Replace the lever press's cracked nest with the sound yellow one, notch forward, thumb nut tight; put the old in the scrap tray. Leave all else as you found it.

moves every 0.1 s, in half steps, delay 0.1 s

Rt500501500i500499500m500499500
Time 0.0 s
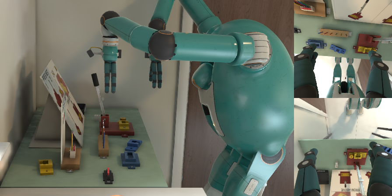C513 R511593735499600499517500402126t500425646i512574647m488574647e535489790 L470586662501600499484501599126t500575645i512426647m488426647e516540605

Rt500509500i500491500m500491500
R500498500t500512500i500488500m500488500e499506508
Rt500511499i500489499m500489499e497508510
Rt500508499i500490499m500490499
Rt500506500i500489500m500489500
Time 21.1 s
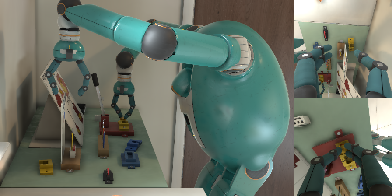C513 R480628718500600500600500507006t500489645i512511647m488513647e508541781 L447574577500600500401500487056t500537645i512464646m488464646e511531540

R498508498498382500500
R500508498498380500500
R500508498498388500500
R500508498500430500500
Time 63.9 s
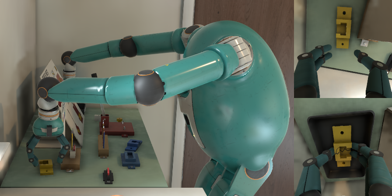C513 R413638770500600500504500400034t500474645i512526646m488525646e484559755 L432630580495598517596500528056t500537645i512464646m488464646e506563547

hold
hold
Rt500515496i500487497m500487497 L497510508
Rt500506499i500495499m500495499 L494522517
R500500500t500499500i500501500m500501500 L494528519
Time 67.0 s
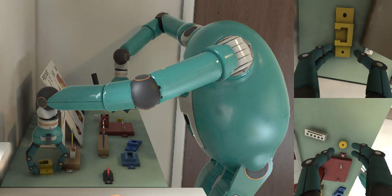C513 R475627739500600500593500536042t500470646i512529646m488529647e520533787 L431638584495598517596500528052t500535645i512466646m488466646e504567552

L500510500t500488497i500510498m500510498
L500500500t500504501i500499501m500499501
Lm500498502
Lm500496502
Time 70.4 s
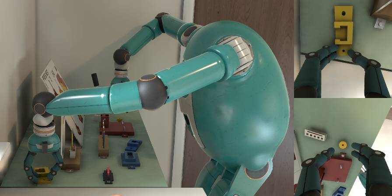C513 R475627739500600500593500536042t500470646i512529646m488529647e520533787 L432638566495598517596500528024t500520644i512480646m488478646e507565546

hold
L500502498t500499499i500501499m500501499
L500504498t500508500i500493500m500494500
Lt500514501i500486501m500488501
Lt500515502i500486501m500488501
Lt500514501
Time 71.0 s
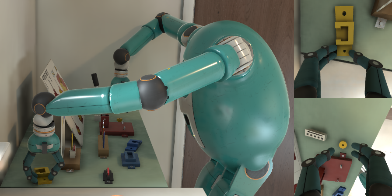C513 R475627739500600500593500536042t500470646i512529646m488529647e520533787 L432638566495598518596500528039t500527644i512471647m488471646e507565546

Lt500512501m500496500
Lt500510501
hold
hold
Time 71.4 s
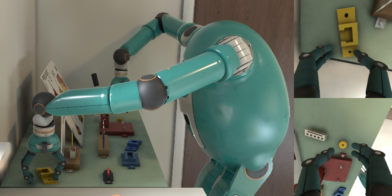C513 R475627739500600500593500536042t500470646i512529646m488529647e520533787 L432638566495598518596500528056t500538645i512466647m488466646e507565546

hold
Lt500502501
hold
L499502506490500497500t500500501
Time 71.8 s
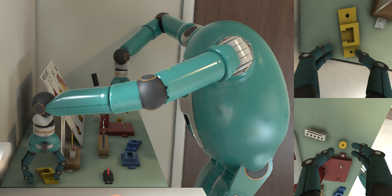C513 R475627739500600500593500536042t500470646i512529646m488529647e520533787 L432638566495598518596500528057t500540646i512466647m488465646e507565546

L497500514477500494500
L495498527475498495500t500499500
L490498535479494496500
L488500539488494497500t500498499
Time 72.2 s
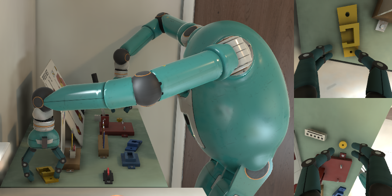C513 R475627739500600500593500536042t500470646i512529646m488529647e520533787 L431638570499600502595500530056t500539646i512466647m488465646e502564552

L488504537496494498500
L491508531t500498500
L494510523500498500500
L497510512t500499500
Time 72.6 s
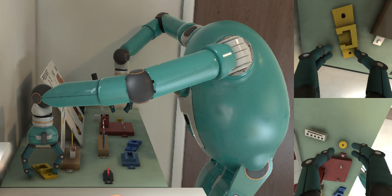C513 R475627739500600500593500536042t500470646i512529646m488529647e520533787 L429638577500600500594500533054t500536645i512466647m488465646e499564557

hold
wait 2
Lt500501501
hold
hold
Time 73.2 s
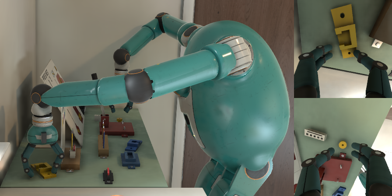C513 R475627739500600500593500536042t500470646i512529646m488529647e520533787 L429638578500600500594500533053t500535645i512466647m488465646e499564558

Lt500502501
hold
hold
L499508492t500503501i500498500m500499500
L500506482t500504502
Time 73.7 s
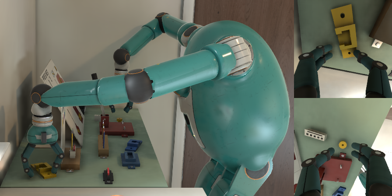C513 R475627739500600500593500536042t500470646i512529646m488529647e520533787 L429638578500600500594500533053t500535645i512466647m488465646e499564558

L501506468i500499500
L499508456m500499500
L499508452t500501500
L499508454
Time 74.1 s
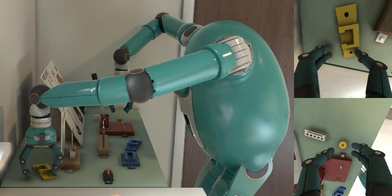C513 R475627739500600500593500536042t500470646i512529646m488529647e520533787 L428638571500600501594499533058t500539646i512464647m488465646e500564556

L500508462t500499500
L501506474
L500498484t500498500
L501488492
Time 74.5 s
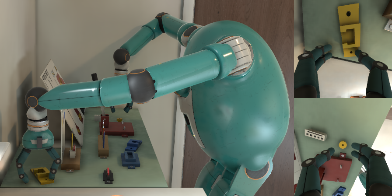C513 R475627739500600500593500536042t500470646i512529646m488529647e520533787 L428638565500600501594499533058t500539646i512464647m488464646e500563555

L500478496
L498472500
L500480500
hold
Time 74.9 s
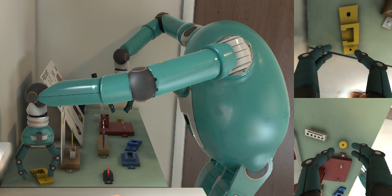C513 R475627739500600500593500536042t500470646i512529646m488529647e520533788 L428633565500600500594500533056t500538646i512464647m488464646e501561553

hold
hold
hold
L500500518500492500500
L502500536500484500500
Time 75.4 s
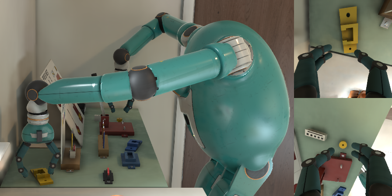C513 R475627739500600500593500536042t500470646i512529646m488529647e520533787 L428633565500600500594500534056t500538646i512464647m488464646e501561553

L501502546500480500500
L501508544500480500500
L501518532500486500500
L502528516
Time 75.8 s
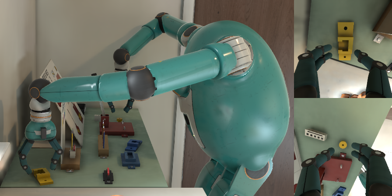C513 R475627739500600500593500536042t500470646i512529646m488529647e520533787 L428634574499600500589500546056t500538646i512464647m488464646e500562555

L501528506500498500500
L500522500
L500512500
hold
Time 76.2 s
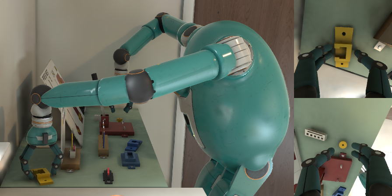C513 R475627739500600500593500536042t500470646i512529646m488529647e520533787 L429639575500600500588500548056t500538646i512464647m488464646e499564557

hold
Lt500494499i500505500m500505500
hold
Li500505500m500505500
Lt500495500i500505500m500505500
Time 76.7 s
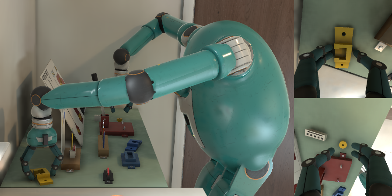C513 R475627739500600500593500536042t500470646i512529646m488529647e520533787 L429639575500600500588500548048t500533645i512468647m488468646e499564557

Li500505500m500505500
Lt500496500i500505500m500505500
Lt500496500i500505500m500505500
Lt500499500i500505500m500505500
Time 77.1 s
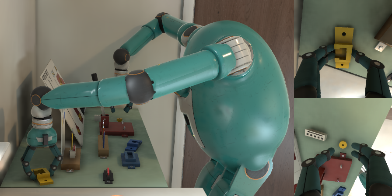C513 R475627739500600500593500536042t500470646i512529646m488529647e520533787 L429639575499600500588501548038t500528645i512474647m488474647e499564557

Lt500496499i500503499m500503499
Lt500489497i500508498m500507498
Lt500481494i500513496m500512496
Lt500480494i500514496m500514496
L500496500t500480493i500515495m500515495
L500488500i500516495
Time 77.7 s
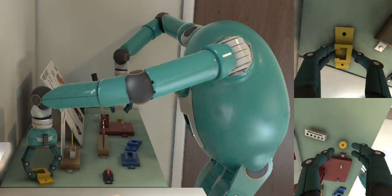C513 R475627739500600500593500536042t500470646i512529646m488529647e520533787 L429639575500600500588501548034t500526645i512475647m488475646e499564557

L500476500
L500468500m500515496
L500462500
L500462500
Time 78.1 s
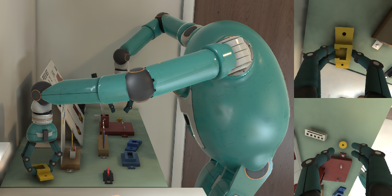C513 R475627739500600500593500536042t500470646i512529646m488529647e520533787 L429634575499600500588501548034t500526645i512475646m488475646e500561555

L500470500
L500486500
hold
hold
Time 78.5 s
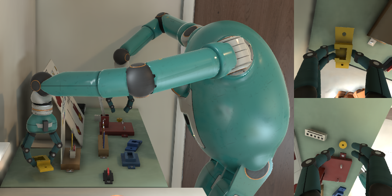C513 R475627739500600500593500536042t500470646i512529646m488529647e520533787 L428629575499600500588501548034t500526645i512475646m488475646e500559554

L516490480500470500500
L532478462500438500500
L550474459502420500500
L565474469502414500500
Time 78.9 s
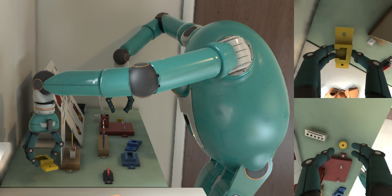C513 R475627739500600500593500536042t500470646i512529646m488529647e520533787 L433626570499600500569501572034t500526645i512475646m488475646e506557545

L587480489502414498500
L606484513502416498500
L618488528500416498500
L620490536500418498500
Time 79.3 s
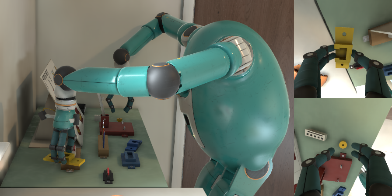C513 R475627739500600500593500536042t500470646i512529646m488529647e520533787 L454622570499600500512501599034t500526645i512475646m488475646e520554531

L621492544502418500500
L616494552502418500500
L604496571502418498500
L588498589502424498500
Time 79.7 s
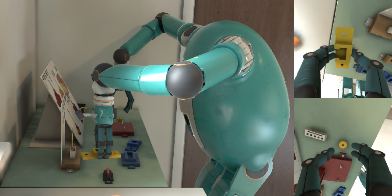C513 R475627739500600500593500536042t500470646i512529646m488529647e520533787 L480620580499600499452500588034t500526645i512475646m488475646e529553525

L568500607502430498500
L545500620502436498500
L521502626502448498500
L504504630502456498500
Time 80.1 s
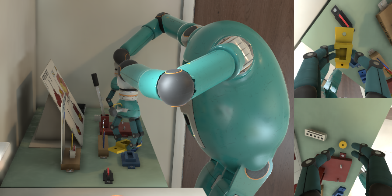C513 R475627739500600500593500536042t500470646i512529646m488529647e520533787 L492620604500600499416500554034t500526645i512475646m488475646e516563537

L494506631502462498500
L490506630502466500500
L487506628502468500500
L489506628502468500500e449514622
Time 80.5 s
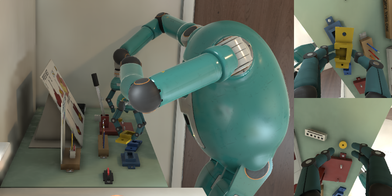C513 R475627739500600501593500536042t500470646i512529646m488529647e520533787 L491621632501600500404501529034t500526645i512475646m488475646e499572562

L489504628500466500500e453488622
L487504628500466500500e463486625
L487506628502468500500
L489508628502470500500
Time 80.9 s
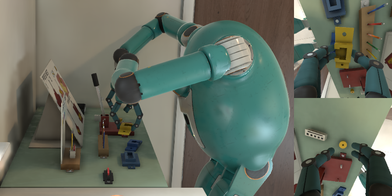C513 R475627739500600501593500536042t500470646i512529646m488529647e520534787 L488622661501600499400501504034t500526645i512475646m488475646e491570590

L489506622502476502500
L486508616502484502500
L485508606502490502500
L486508594
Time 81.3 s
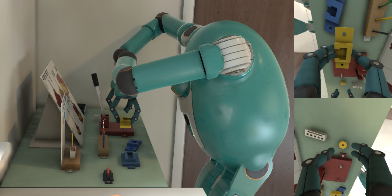C513 R475627739500600501593500536042t500470646i512529646m488529647e520533787 L485624687501600500401501488034t500526645i512475646m488475646e493569615

L486508580
L489510568
L491514549
L493518533500500500500
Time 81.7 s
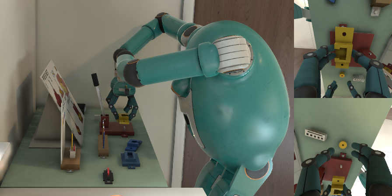C513 R475627739500600501593500536042t500470646i512529646m488529647e520533787 L483626704501600500401501487034t500526645i512475646m488475646e498566631

L496512515
L498504504
hold
hold
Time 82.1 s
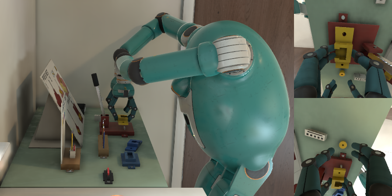C513 R475627739500600500593500536042t500470646i512529646m488529647e520533787 L482628707501600500401501487034t500526645i512475646m488475646e499566634

hold
L504502502
L508504503
L508506503
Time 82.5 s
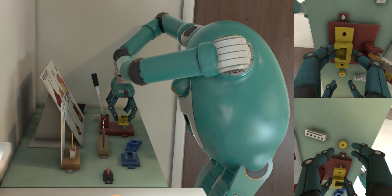C513 R475627739500600500593500536042t500470646i512529646m488529647e520533787 L483629707500600500401500487034t500526645i512475646m488475646e499567634

L504510502
L502512500
L500510500
L498510500
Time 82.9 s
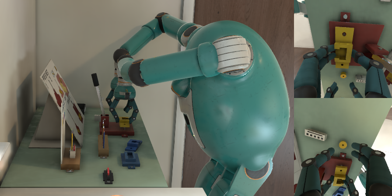C513 R475627739500600500593500536042t500470646i512529646m488529647e520533787 L483631707500600500401500487034t500526645i512475646m488475646e500568634

L500510500
L500510500
L500512500
L500512500
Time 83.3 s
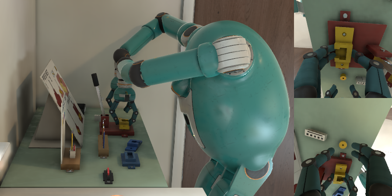C513 R475627739500600500593500536042t500470646i512529646m488529647e520533787 L483634707500600500401500487034t500526645i512475646m488475646e501569635

L500510500
L500508500
L500508500
L500510500
